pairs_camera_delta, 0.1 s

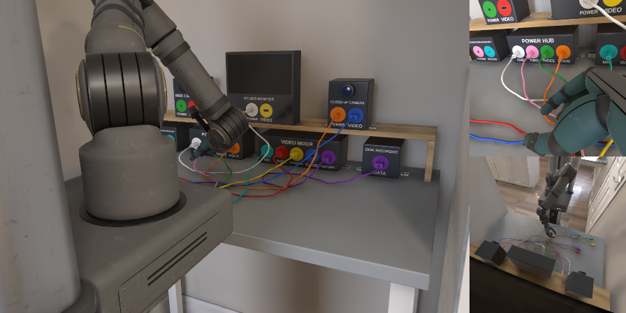R -91 -3 1002, -67 50 54, 50 -22 83, 16, tips 13 19 105, 13 58 105, 5 37 63. Base. Camera 363, -3 -96 -28

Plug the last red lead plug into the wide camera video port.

position x=-2 y=+0 z=+2 rotation rx=-0.1 ry=+0.0 rz=-0.2 grip=-1 thumb thumb_x=+0 thumb_y=+0 thumb_z=-1 index index_x=+0 index_y=+0 index_z=+1 middle middle_x=+0 middle_y=+0 middle_z=+0 | base forward=+7 left=+33 turn_left=-0.1
